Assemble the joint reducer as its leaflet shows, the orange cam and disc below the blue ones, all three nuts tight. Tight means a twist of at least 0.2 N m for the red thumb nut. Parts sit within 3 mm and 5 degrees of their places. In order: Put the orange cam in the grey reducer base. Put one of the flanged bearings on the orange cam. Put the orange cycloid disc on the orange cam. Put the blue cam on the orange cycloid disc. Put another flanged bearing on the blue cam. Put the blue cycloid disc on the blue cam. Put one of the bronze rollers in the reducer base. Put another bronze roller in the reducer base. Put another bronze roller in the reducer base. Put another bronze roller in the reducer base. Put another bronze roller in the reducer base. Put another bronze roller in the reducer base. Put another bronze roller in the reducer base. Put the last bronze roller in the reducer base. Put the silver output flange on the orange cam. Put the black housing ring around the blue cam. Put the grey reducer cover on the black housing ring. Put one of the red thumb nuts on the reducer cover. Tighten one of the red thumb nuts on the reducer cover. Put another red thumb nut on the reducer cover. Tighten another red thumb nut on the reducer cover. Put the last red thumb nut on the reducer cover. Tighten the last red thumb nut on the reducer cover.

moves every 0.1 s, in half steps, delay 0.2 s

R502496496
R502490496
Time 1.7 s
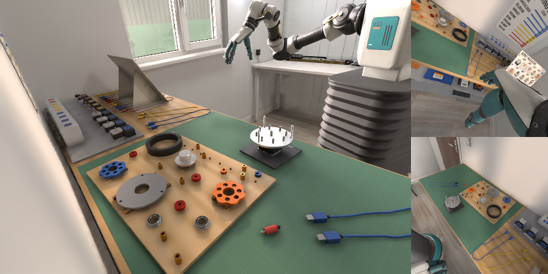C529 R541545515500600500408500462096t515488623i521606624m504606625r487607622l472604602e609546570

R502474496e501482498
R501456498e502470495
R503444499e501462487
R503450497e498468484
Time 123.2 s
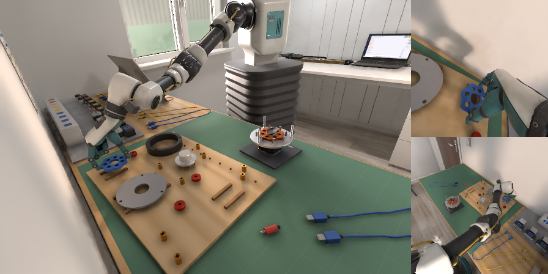C529 R424582383500600500418500442054t515494625i515581625m507544567r490540559l479540554e480539471

R579438512500492500500
R599456516500490500500m500501497r500501498l500501498
R610474515501490498500
R614484515501490498500
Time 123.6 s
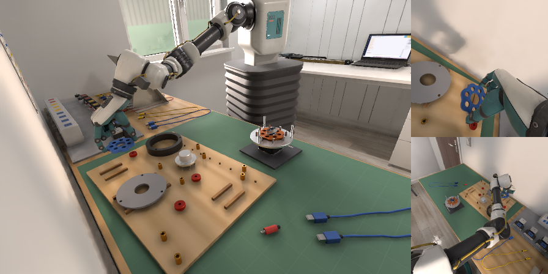C529 R437572385499600499421499438054t515494625i515581625m507544565r490541557l478541552e471536481

R615488513501490498500r499502499l500501500
R615488513501490498500
R615490513501490498500
R613490512501488498500
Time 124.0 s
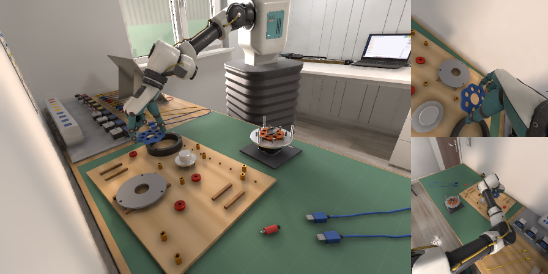C529 R463569388499600499427499432055t515494625i515581625m507545563r490543556l478542551e470538485

R615490513501488498500
R615488513501490498500
R615488513501490498500
R615490513500490500500
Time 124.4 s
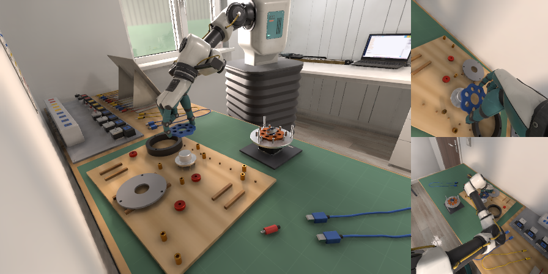C529 R483568391500600499431500427055t515494625i515581625m507545563r490543556l478542551e481551482

R615490513500490500500
R613490512500490500500
R613488512502490501500
R613490512502490501500
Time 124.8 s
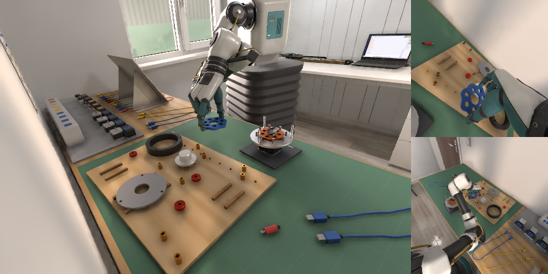C529 R509566393500600499437499422055t515494625i515581625m507545563r490543556l478542551e505564476

R613490512500490500500
R612490514500490500500
R604494513500490500500
R594504512500490500500
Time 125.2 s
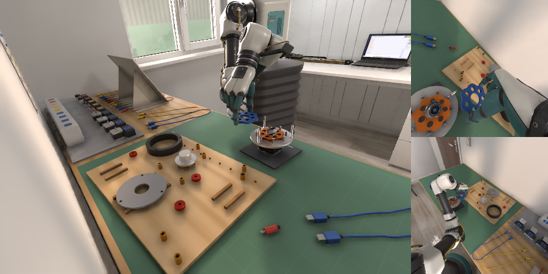C529 R529565396500600499442499418055t515494625i515581625m507545563r490543556l478542551e534570474

R575520511500492500500
R550534508500494500500
R526542505
R509540504
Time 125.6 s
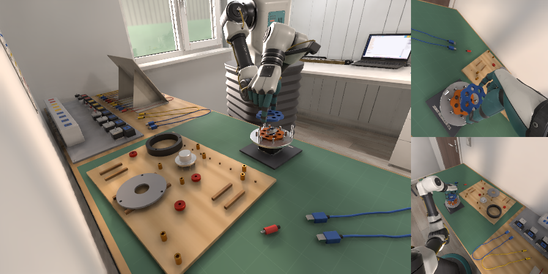C529 R545569397500600500447499415055t515494625i515581625m507545563r490543556l478542551e551571479

R503528503
R501512503
hold
hold
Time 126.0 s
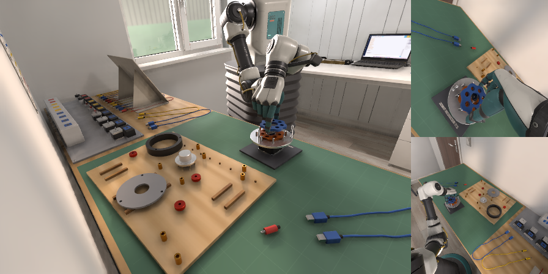C529 R546575397500600500447500415055t515494625i515581625m507545563r490543556l478542551e551573483

hold
hold
hold
R500496500
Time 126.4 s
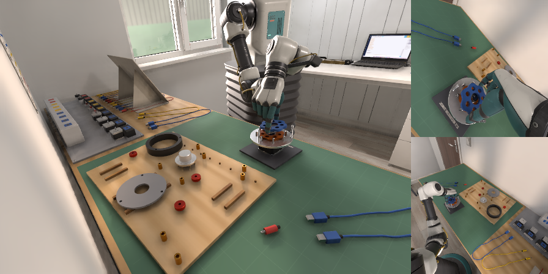C529 R546575397500600500448500415055t515494625i515581625m507545563r490543556l478542551e551573483

hold
hold
hold
hold
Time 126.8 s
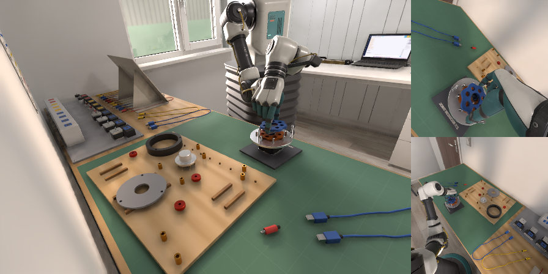C529 R546575397500600500448500415055t515493625i515581625m507545563r490543556l478542551e550573483

hold
hold
hold
Rt499515502i502486499
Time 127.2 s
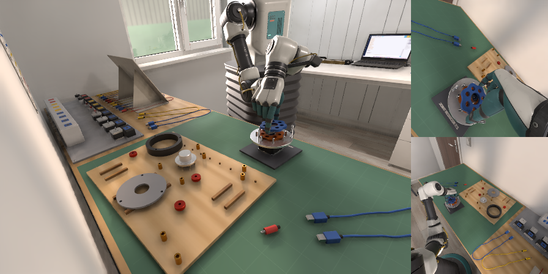C529 R546575397500600500448500415055t515493625i515581625m507545563r490543556l478542551e550573483

hold
hold
hold
hold
